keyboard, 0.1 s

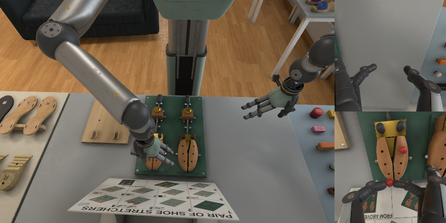R -85 712 278, -1 100 1, 100 1 -8, 11, tips 0 -17 129, 23 84 143, 0 12 130, -23 90 139. L 391 638 420, 0 100 0, 100 0 -3, 62, tips 0 41 145, 23 -102 129, 0 -39 146, -23 -102 129. Base. Camera 775, -2 82 57, 100 2 0

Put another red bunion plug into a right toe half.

R> x11
